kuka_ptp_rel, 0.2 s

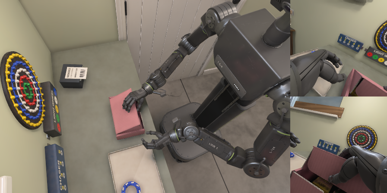R joints -6 24 -24 110 -20 -16 63, 503 -110 120, 59 45 -67, 77 -7 63, 48, tips 13 5 105, 18 64 105, 4 67 105, -10 78 102, -23 65 91. L joints 11 29 -49 113 -28 -50 131, 501 44 139, 55 -69 -47, -79 -61 -2, 26, tips 13 -20 105, 20 -59 105, 5 -59 105, -8 -34 55, -18 -34 49. Torso joints 830. Base. Camera 637 214 1005, -23 -37 -90, -91 42 5

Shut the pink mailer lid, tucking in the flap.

R: PTP_REL {A1 -2.03, A2 -4.54, A3 3.54, A4 -2.95, A5 -3.88, A6 7.48, A7 -1.90}
R: GRIP(31.1)
R: SET_thumb({thumb_x -0.3, thumb_y 1.2, thumb_z 0.0})
R: SET_index({index_x 0.1, index_y -1.1, index_z -0.3})
R: SET_middle({middle_x 0.0, middle_y -1.0, middle_z 0.1})
R: SET_little({little_x 0.0, little_y -1.2, little_z -0.1})
L: PTP_REL {A1 2.51, A2 1.51, A3 -1.09, A4 -2.27, A5 0.82, A6 5.37, A7 -1.69}
L: GRIP(27.5)
L: SET_index({index_x 0.0, index_y -0.9, index_z 0.0})
L: SET_middle({middle_x 0.0, middle_y -1.1, middle_z 0.1})
